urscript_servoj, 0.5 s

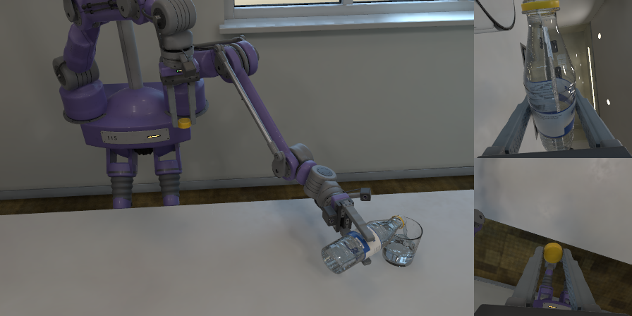R joints -39 38 71 -5 84 -154, 472 209 305, 0 0 -100, 23 -97 0, 31. L joints 33 65 127 108 23 162, 724 585 115, 98 19 -2, 3 -5 100, 58. Torso joints 281. Camera 1373 280 768, -84 5 -54, 7 100 -2
servoj([-0.6778, 0.6700, 1.2461, -0.0855, 1.4602, -2.6916]) # right
rq_move(157) # right
servoj([0.5782, 1.1365, 2.2223, 1.8902, 0.4019, 2.8195]) # left
rq_move(70) # left
set_torso([0.281])

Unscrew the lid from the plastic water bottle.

servoj([-0.6778, 0.6682, 1.2473, -0.0855, 1.4599, -2.6916]) # right
rq_move(178) # right
servoj([0.5784, 1.1322, 2.2200, 1.9036, 0.4039, 2.8286]) # left
rq_move(81) # left
